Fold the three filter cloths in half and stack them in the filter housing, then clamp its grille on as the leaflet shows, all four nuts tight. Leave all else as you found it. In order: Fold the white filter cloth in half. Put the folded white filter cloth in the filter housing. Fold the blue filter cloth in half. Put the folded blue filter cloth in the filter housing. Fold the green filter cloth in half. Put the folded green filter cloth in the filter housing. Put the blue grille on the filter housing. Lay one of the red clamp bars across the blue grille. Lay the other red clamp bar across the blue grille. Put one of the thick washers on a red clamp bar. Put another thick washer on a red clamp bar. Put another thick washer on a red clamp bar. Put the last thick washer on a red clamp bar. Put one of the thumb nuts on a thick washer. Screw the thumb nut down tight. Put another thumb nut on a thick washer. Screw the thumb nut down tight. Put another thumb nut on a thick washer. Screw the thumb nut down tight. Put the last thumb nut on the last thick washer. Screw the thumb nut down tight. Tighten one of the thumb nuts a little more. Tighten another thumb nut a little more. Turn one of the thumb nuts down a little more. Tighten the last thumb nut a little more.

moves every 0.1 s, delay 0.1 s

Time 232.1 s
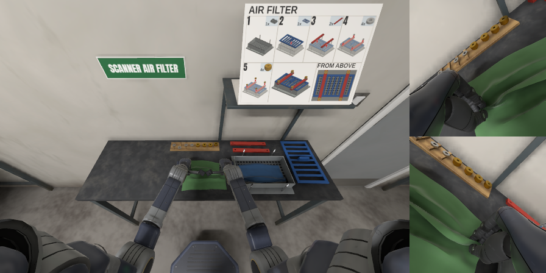C549 R523698353496600504499496600000t515537625i521552626m504552626r487548622l472549610e545639249 L474698353503600506501506400000t516468624i520454624m504454625r487453622l472451609e449640250 E500549

hold
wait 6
R500500498499500500500t501516495i499492497m500498498r500503500l499503500
R499498498498500500500t500499499i500508501m499512500r499514502l497513502
R499497498497500499500t500479500i500526501m500527501r498531501l498527502
R500496498497500499500t500473499i500531500m500528500r499530500l502532499
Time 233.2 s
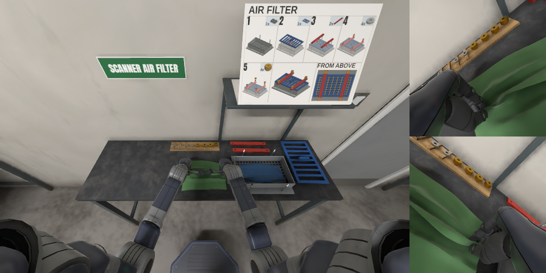C549 R522698352496600502499498600004t515536625i521554627m504558626r487557623l470557611e544639249 L474698353503600506501506400000t516468624i520454624m504454625r487453622l472451609e449639250 E500549

R500496498497500500500t500476500i500524498r502518498l503523498
R500498498497500500500i500512497m500509498r502509498
R500499498497500500500t500496500i500504499m500504499r501505499l501504499
R500499497497500500500
R500499497498500500500
